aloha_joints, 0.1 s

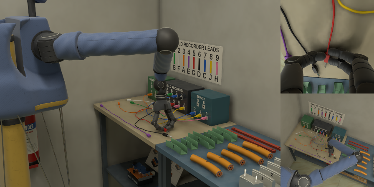R joints 100 50 -125 113 -74 -9 155, 640 -399 6, -3 -20 -98, 100 -6 -2, 5, tips 0 -16 159, 15 11 159, -15 14 160. Torso joints 769. Base. Camera -502 -1916 739, 52 81 -26, 84 -55 -2
[1.743, 0.873, -2.177, 1.978, -1.287, -0.156, 2.700, 0.04, 0.000, -0.016, 0.159, 0.015, 0.011, 0.159, -0.015, 0.014, 0.160, 0.769, 0.000, 0.000, 0.000]

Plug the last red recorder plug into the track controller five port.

[1.764, 0.873, -2.183, 1.986, -1.292, -0.143, 2.704, 0.00, 0.000, 0.001, 0.148, 0.015, 0.000, 0.153, -0.015, -0.001, 0.152, 0.770, 0.000, 0.000, 0.000]
